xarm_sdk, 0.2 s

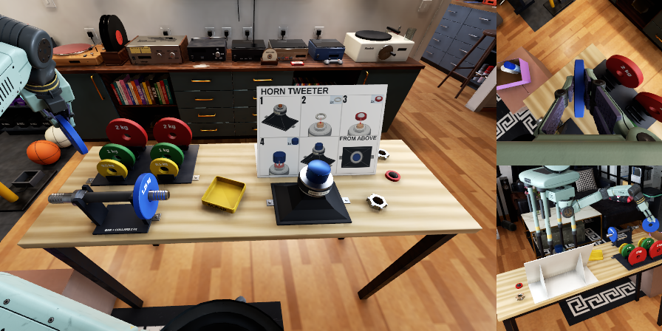R 857 311 1043, 45 32 -83, 56 -83 -2, 16. Base. Camera 236 -24 1351, 68 -21 -70, -30 -96 0
arm.set_servo_cartesian([856.5, 310.6, 1043.0, -178.9, -33.5, 33.2])
arm.set_gripper_position(114)
base.move(0.0, 0.0, 0.0)

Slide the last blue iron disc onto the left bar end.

arm.set_servo_cartesian([827.8, 336.3, 1043.0, -179.4, -33.1, 24.0])
arm.set_gripper_position(2)
